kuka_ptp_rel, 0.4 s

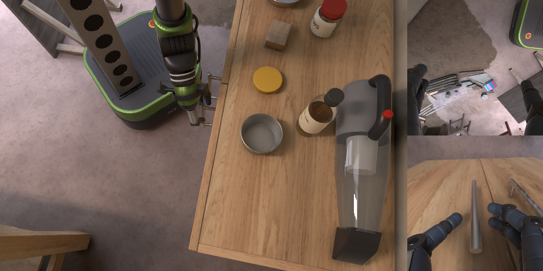R joints -70 -47 52 3 -48 24, -6 -555 714, 20 -18 -96, 66 75 0, 36, tips 0 -27 145, 12 26 147, -12 26 147. L joints 0 40 35 0 -115 0, 599 220 945, 0 0 -100, -100 0 0, 126, tips 0 75 145, 12 -74 147, -12 -74 147. Torso joints 816. Camera -167 -829 1460, 16 27 -95, 83 -56 -2

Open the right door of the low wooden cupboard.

R: PTP_REL {A1 -0.02, A2 -0.06, A3 0.14, A4 0.01, A5 -0.07, A6 0.01}
R: GRIP(22.0)
R: SET_thumb({thumb_x 0.0, thumb_y 4.2, thumb_z 0.0})
R: SET_index({index_x 0.0, index_y -5.0, index_z 0.0})
R: SET_middle({middle_x 0.0, middle_y -5.0, middle_z 0.0})
